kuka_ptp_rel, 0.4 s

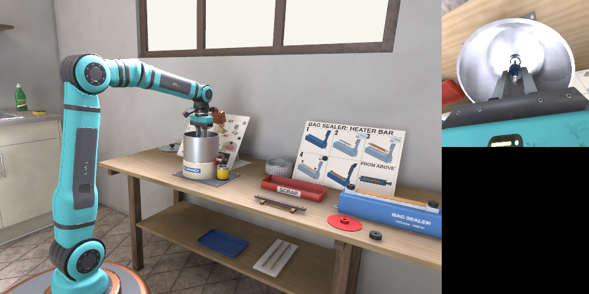R joints -15 3 100 0 77 4, 663 165 168, 0 0 -100, -20 98 0, 27. Base. Camera -78 -969 470, 59 77 -24, 80 -60 2

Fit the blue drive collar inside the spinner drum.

PTP_REL {A1 0.08, A2 0.52, A3 2.97, A4 0.00, A5 -3.50, A6 -0.08}
GRIP(0.5)
